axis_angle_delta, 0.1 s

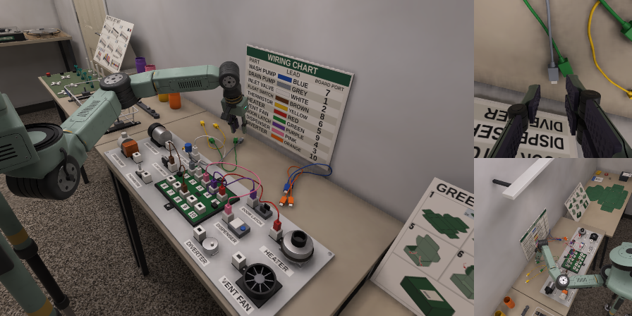R 872 18 934, 33 11 -94, -32 95 0, 30. Base. Camera 209 -676 1450, 57 60 -57, 74 -67 3

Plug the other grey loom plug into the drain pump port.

position: -0.3 -0.1 -0.3; rotation: 0.27 -0.80 0.54 0.9; gripper: 2.2
